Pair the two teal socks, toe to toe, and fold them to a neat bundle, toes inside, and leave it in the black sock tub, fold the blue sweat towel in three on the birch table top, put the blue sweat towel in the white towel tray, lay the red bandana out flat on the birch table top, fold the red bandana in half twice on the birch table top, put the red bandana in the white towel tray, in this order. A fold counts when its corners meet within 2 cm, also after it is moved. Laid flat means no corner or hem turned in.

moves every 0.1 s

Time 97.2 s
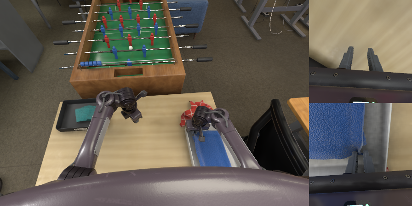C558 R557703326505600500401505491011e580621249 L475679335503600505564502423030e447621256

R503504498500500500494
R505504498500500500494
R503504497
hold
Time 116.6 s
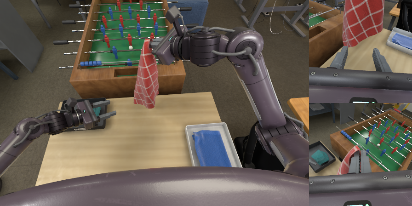C558 R497582360438542566561473574002e590602285 L455643332579534552555500416054e388597224

hold
hold
hold
hold
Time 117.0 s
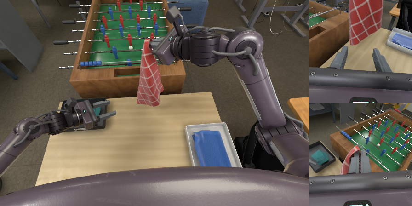C558 R497582360438542566561473574002e590602285 L455643332579534552555500416054e388597224

hold
hold
hold
hold
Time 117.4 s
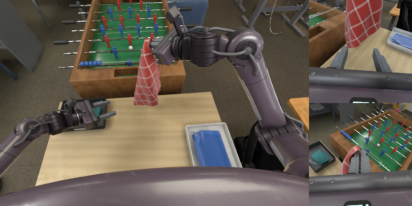C558 R497582360438542566561473574002e590602285 L455643332579534552555500416054e388597224

hold
hold
hold
hold
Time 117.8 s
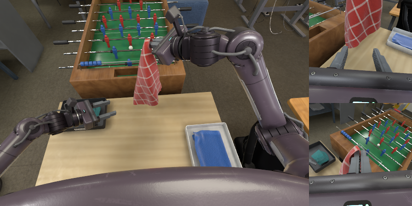C558 R497582360438542566561473574002e590602285 L455643332579534552555500416054e388597224

hold
hold
hold
hold
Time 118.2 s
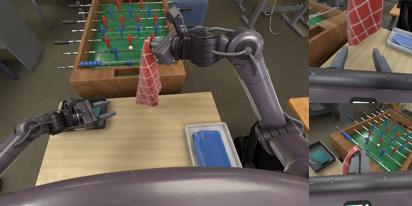C558 R497582360438542566561473574002e590602285 L455643332579534552555500416054e388597224

hold
hold
hold
hold
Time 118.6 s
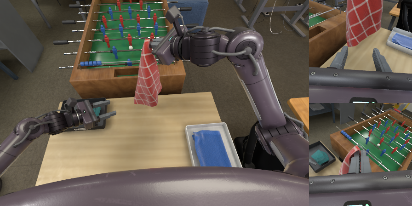C558 R497582360438542566561473574002e590602285 L455643332579534552555500416054e388597224

hold
hold
hold
hold
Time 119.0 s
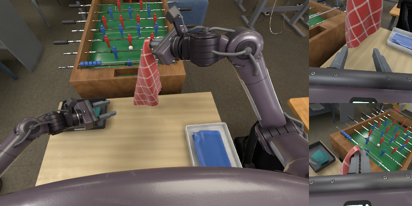C558 R497582360438542566561473574002e590602285 L455643332579534552555500416054e388597224

hold
hold
hold
hold
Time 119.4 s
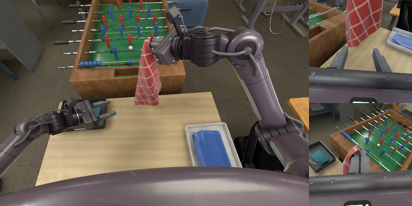C558 R497582360438542566561473574002e590602285 L455643332579534552555500416054e388597224

hold
hold
hold
hold
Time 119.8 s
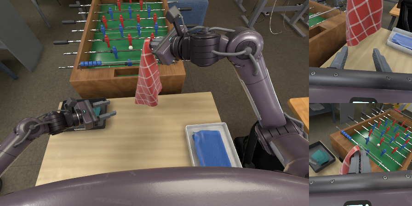C558 R497582360438542566561473574002e590602285 L455643332579534552555500416054e388597224

hold
hold
hold
hold
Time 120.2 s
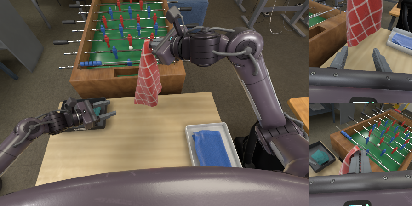C558 R497582360438542566561473574002e590602285 L455643332579534552555500416054e388597224

hold
hold
hold
hold
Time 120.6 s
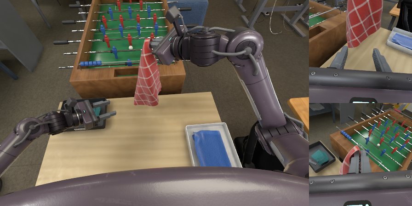C558 R497582360438542566561473574002e590602285 L455643332579534552555500416054e388597224

hold
hold
hold
hold
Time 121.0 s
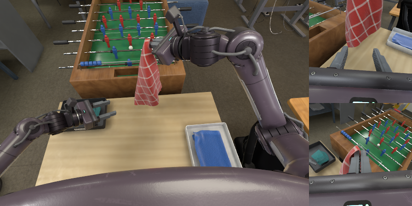C558 R497582360438542566561473574002e590602285 L455643332579534552555500416054e388597224

hold
hold
hold
L506499499499497501505
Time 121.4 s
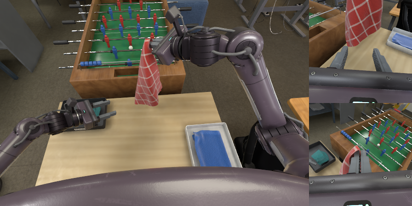C558 R497582360438542566561473574002e590602285 L456643332578534552556500417054e388597224

L513499498497493503507
L523500497495488505500
L530499497494483506510
L533499496494480506500
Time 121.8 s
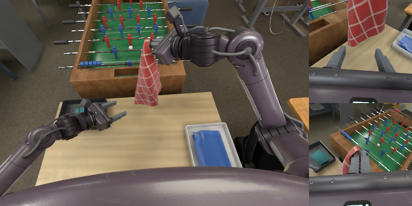C558 R497582360438542566561473574002e590602285 L466643332563544564572498430064e393601219

L533499496496479505503
L533499497498479504500
L532499497499478503503
L532499496500478502500
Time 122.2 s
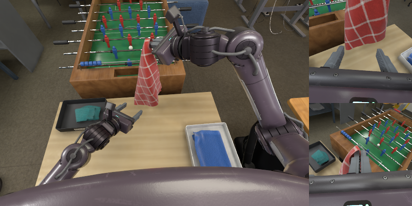C558 R497582360438542566561473574002e590602285 L480643331537549579590500457070e410612211

L533500496502478501503
L533501496504478500500
L533502496505478500500
L531501496507479500500
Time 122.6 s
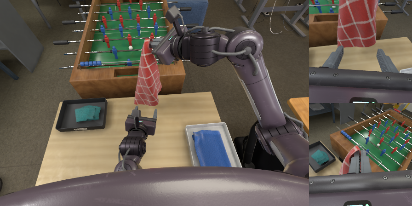C558 R497582360438542566561473574002e589602286 L495643330510544589599501488073e438620207

L529500496509480500500
L523499497508485499500
L516498497506490499503
L507499498503494500500
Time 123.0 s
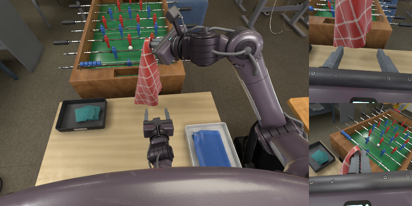C558 R497582360438542566561474574002e589602286 L504643329492535593600500509073e458620208

L501500499501498500500
hold
hold
hold
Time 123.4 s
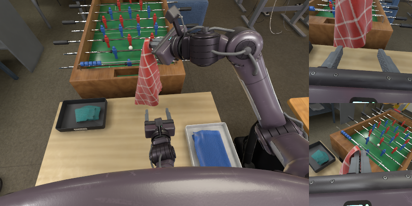C558 R497582360438542566561473574002e589602286 L504643329491534594600500509076e460620209

hold
hold
hold
R498500499 L497499498
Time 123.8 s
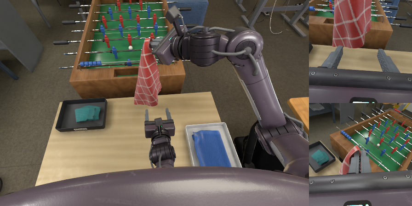C558 R497582360438542566561473574002e589602286 L504643329491534594600500509076e460620209

hold
L498500499
hold
hold
Le497501504
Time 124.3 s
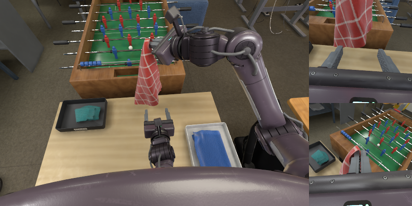C558 R497582360438542566561473574002e589602286 L503643329491534594600500509076e459620209

Le492504509
Le489506513
Le489506515
L500501503500499500500
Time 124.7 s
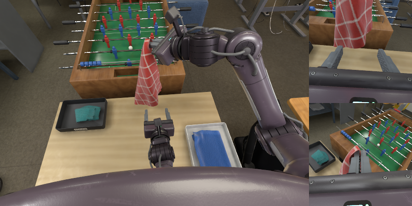C558 R497582360438542566561473574002e589602285 L503644329491534594600500509076e455622213

L500503508500498500500
L499506515500497500500
L498508522
L498509525
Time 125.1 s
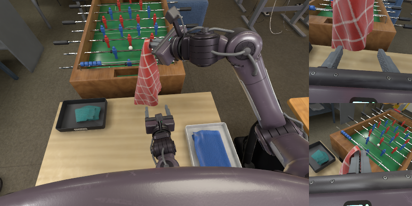C558 R497582360438542566561473574002e589602285 L503646336488534593599501512076e459623219

L496509524e499504524
L496506518e497504521
L497504511500500499460e499502513
L499502505500500499460
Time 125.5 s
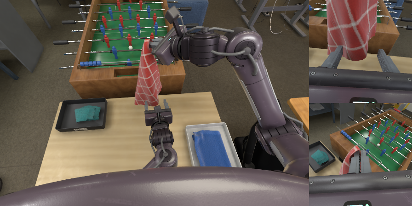C558 R497582360438542566561473574002e589602285 L502649344488534593599500513076e459624226

L499500502500500500460
L499500501
L499500501500500500460
L499500501501500500460
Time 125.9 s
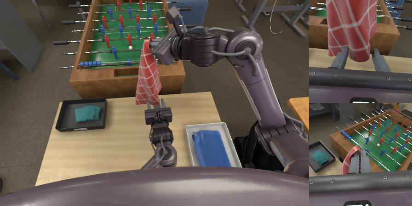C558 R497582360438542566561473574002e589602285 L502650346488535593599500513045e459624227

R499499499 L499500501501500500460
L499500500500500500490
L499499499500500500490
L499499499500500500491
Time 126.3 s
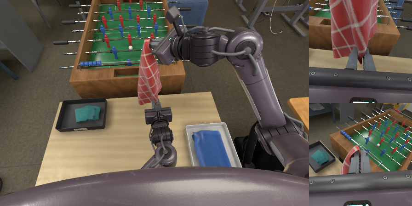C558 R497582360438542566561473574002e589602285 L502650346488534593599500513003e459624228

L499499499500500500495
hold
hold
hold
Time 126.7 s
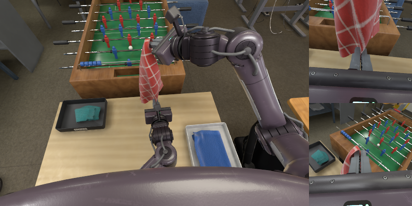C558 R497582360438542566561473574002e589602285 L502650346488534593599500513002e459624228

hold
hold
hold
hold
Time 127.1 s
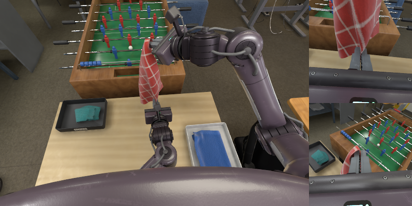C558 R497582360438542566561473574002e589602285 L502650346488534593599500513002e459624228

hold
Le494501507
Le484503519
L499499499e478503528
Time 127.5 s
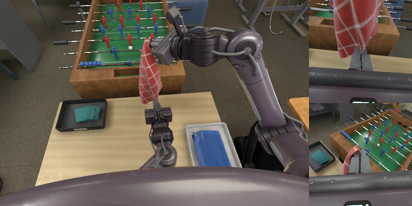C558 R497582360438542566561473574002e589602285 L502650346488534593599500513002e455624231

Le478501531
Le480498532
Le482496532
Le484495532
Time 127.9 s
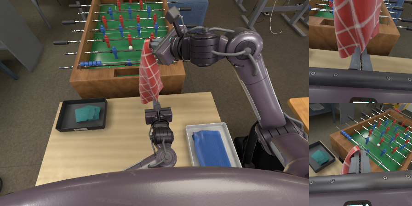C558 R497582360438542566561473574002e589602285 L502650346488534593599500512002e446624244

Le486493533
Le488490533
R500500499500500499500 L496498500499501501500e487489530
R504504499500500497500 L488495500497502503500e481491522
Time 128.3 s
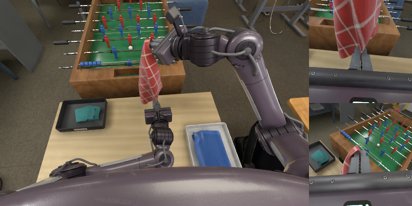C558 R497582360438543566561473574002e589602285 L502650346488534593599501512002e440620258

R509508499500500495500 L478490501495504507500e471492513
R515512500501500492500 L466485502493508512500e457489507
R519515501501499489500 L457482503492510515500e446483505
R521517501500499488500 L453480504491511516500e441476502
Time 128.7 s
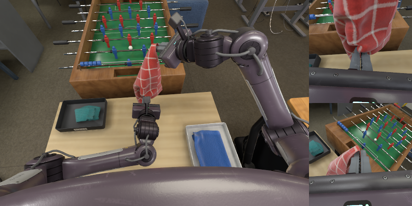C558 R504587361443549566557465575002e593600284 L488644347492542590598518500002e422615262

R521517501500499489500 L453480505491512515500
R520517501500499489500 L456481504491512514500
R519516501500499489500 L460482502492512513500
R515513500500499490500 L466482502494512512500
